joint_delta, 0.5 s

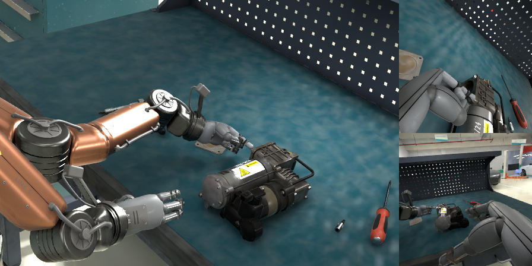R joints 2 27 -11 115 -89 -51 96, 503 -84 177, -4 86 -51, 97 15 18, 81, tips 13 -10 103, 18 89 104, 3 90 105, -11 90 102. L joints -36 106 -99 99 -22 -51 -150, 681 256 82, 89 -41 -18, -29 -83 47, 0, tips 18 -37 67, 15 -38 104, 5 -37 62, -9 -34 55. Torso joints 28. Camera 591 -946 874, -1 84 -54, 99 8 9

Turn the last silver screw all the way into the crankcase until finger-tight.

R500501500499500500500500 L504517508500523501492500t500500500i500499501m500500501r500500500
